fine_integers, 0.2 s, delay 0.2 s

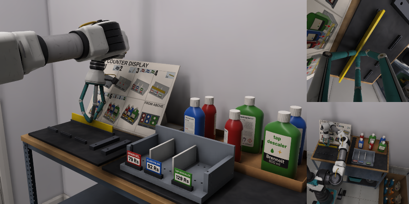R 581 108 846, -23 -1 -97, -97 -4 23, 0, tips 0 -11 198, 3 2 199, -4 2 199. Base. Camera -121 -872 1232, 72 65 -26, 67 -74 0
58145,10843,84630,21386,-20577,-2365,33,0,-1121,19799,313,198,19930,-428,214,19890,0,0,0

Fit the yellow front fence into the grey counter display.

57356,7946,90092,21384,-20585,-2371,2870,0,917,19047,-2404,-1409,18457,2117,-1283,18523,3,3,0
